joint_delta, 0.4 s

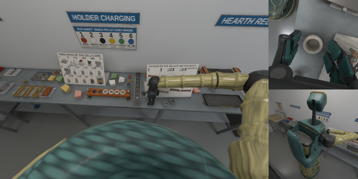R joints 85 32 68 118 -105 -71 -11, 567 -20 896, -1 -1 -100, 98 18 -1, 63. Torso joints 799. Base. Camera 121 16 1638, 57 14 -81, 23 -97 0

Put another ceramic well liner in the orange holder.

R485499500493485503500500 B500500500
